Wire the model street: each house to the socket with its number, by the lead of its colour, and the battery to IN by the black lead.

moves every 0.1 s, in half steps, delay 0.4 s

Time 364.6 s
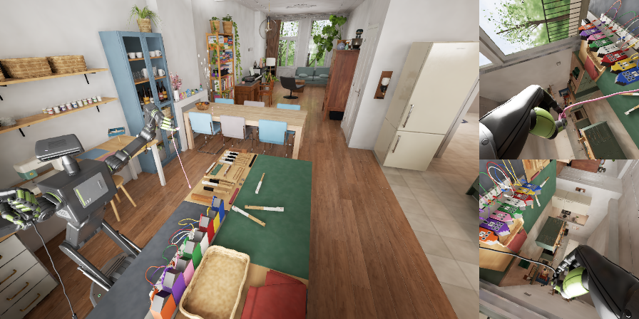C531 R339615361571544444562500579001t515536624i516560625m507545562r490543556l478542551e245648357 L400615545590544502497500600001t516464624i516441625m506455562r490457556l478458550e326649602

R526544495 L524542491
R536560494502502499500 L530560486498500501500
R541570503506504498500 L528572478496498501500
R539574517508504497500 L521574468492496503500
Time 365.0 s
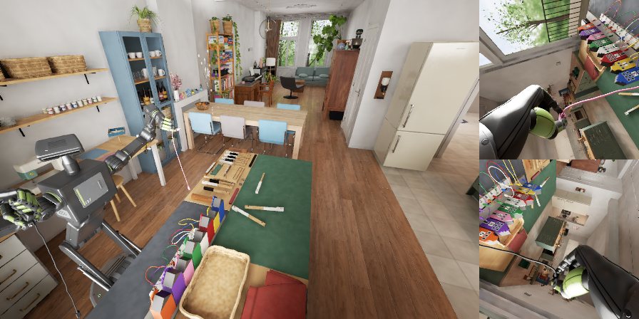C531 R339617361571544444562500578001t515536624i516560625m507545562r490543556l478542551e244648357 L401617545590544503497500600001t516464624i516441625m506455562r490457556l478458550e326650602

R532570534511508494500 L504570456489494506500
R524564550517512492500 L489562447486492508500
R519558559520512489500 L477558442483490508500
R518554562520512489500 L473556440483490508500
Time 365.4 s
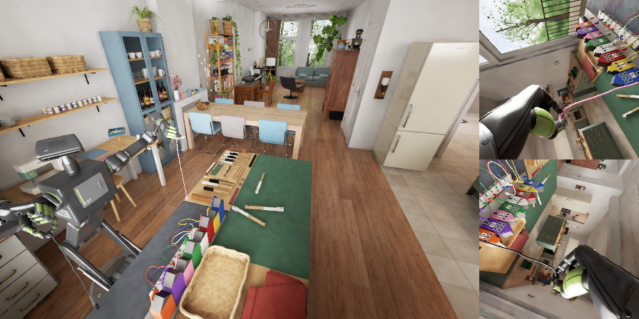C531 R347631361570545444563497577001t515536624i516560625m507545562r490543556l478542551e244654355 L407631541590544503496502600001t516464624i516441625m506455562r490457556l478458550e326655604

R520552561521514491500t501510496 L473556437482490509500
R522552559524516491500t501513495i502487495e516488500 L478558433482490512500t501487496i501512496e511488494
R525548551527516489500t501516494i502484494 L481564431478490515500t501490497i501510497
R527542540530516486500t501513495i502487495 L483566427474488515500t501487496i502512496
